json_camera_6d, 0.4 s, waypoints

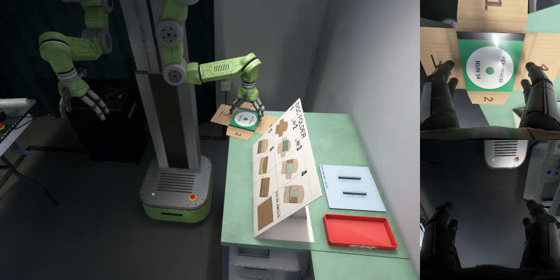R -458 -99 987, 4 71 70, 99 6 -11, 126, tips 18 -74 147, 18 74 147, -18 74 147, -18 -74 147. L 174 -129 1279, 4 71 70, 92 25 -30, 126, tips 18 72 148, 18 -72 147, -18 -72 147, -18 72 147. Base. Camera 1677, -4 -71 -70
{"right": {"position": [-0.458, -0.099, 0.987], "rotation": [0.118, -0.701, 0.704, 0.992, 0.056, -0.110], "gripper": 0.126, "thumb": [0.018, -0.074, 0.147], "index": [0.018, 0.074, 0.147], "middle": [-0.018, 0.074, 0.147], "ring": [-0.018, -0.074, 0.147]}, "left": {"position": [0.174, -0.129, 1.279], "rotation": [0.389, -0.657, 0.646, 0.920, 0.246, -0.304], "gripper": 0.126, "thumb": [0.018, 0.072, 0.148], "index": [0.018, -0.072, 0.147], "middle": [-0.018, -0.072, 0.147], "ring": [-0.018, 0.072, 0.147]}, "base": [0.000, 0.000, 0.000]}

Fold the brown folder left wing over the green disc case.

{"right": {"position": [-0.458, -0.099, 0.987], "rotation": [0.118, -0.700, 0.704, 0.992, 0.057, -0.110], "gripper": 0.126, "thumb": [0.018, -0.074, 0.147], "index": [0.018, 0.074, 0.147], "middle": [-0.018, 0.074, 0.147], "ring": [-0.018, -0.074, 0.147]}, "left": {"position": [0.173, -0.135, 1.273], "rotation": [0.389, -0.656, 0.646, 0.920, 0.249, -0.302], "gripper": 0.126, "thumb": [0.018, 0.074, 0.147], "index": [0.018, -0.074, 0.147], "middle": [-0.018, -0.074, 0.147], "ring": [-0.018, 0.073, 0.147]}, "base": [0.000, 0.000, 0.000]}
